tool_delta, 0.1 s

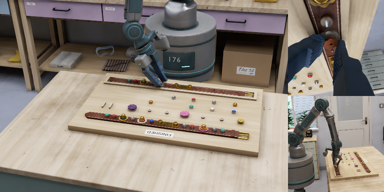R 50 834 1517, 46 89 -4, 57 -25 79, 21. Camera 888, -2 51 86, 100 3 0

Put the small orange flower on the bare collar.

R501499501500500500498
